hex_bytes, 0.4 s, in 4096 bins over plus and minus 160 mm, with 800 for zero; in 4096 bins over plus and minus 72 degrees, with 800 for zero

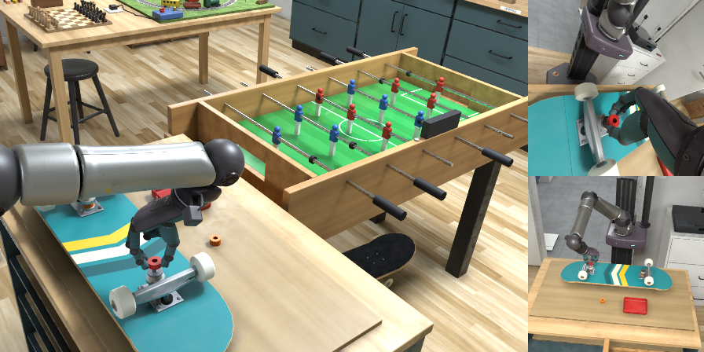R -159 653 764, 0 100 0, -100 0 8, 18, tips 14 30 124, 24 62 125, 7 64 125, -10 43 56, -22 42 51. Camera 774, 3 52 85, 100 -6 0

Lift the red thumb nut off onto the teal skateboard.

7278297447FD800948F868158037FE800800800800800800800800800800800800
